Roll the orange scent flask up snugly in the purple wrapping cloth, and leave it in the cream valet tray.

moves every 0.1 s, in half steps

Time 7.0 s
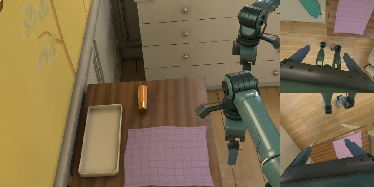C544 R568710485500600500483500402110e615668541 L544703407499600500518500598110e563661336

hold
B501499502
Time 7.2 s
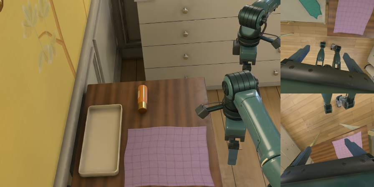C544 R568710485500600500483500402110e615668541 L544703407499600500518500598110e563661336

B504495507
B508489515
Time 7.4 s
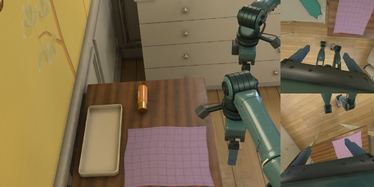C544 R566710485500600500484500401110e614668542 L543703407499600500517500599110e563661336

B512483523
B516479530
